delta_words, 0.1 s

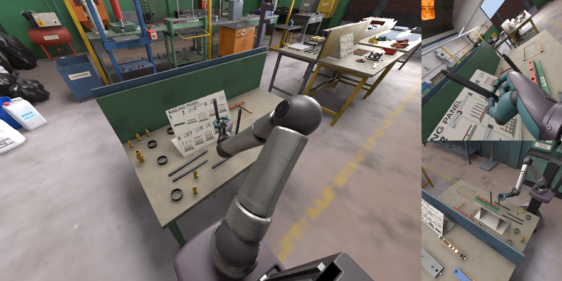R 36 514 679, -57 15 81, 81 -2 58, 0, tips 17 35 107, 19 57 109, 5 41 64, -10 43 56, -22 42 51. Base. Head -31 45. Camera 752, 0 71 71, 100 0 0

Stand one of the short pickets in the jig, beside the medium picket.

R right 50 down 29 away 13 tipaway 4 cw 1 tipleft 5t504523485i505478483m500500500r500499500l500500500 B500500500 E500500
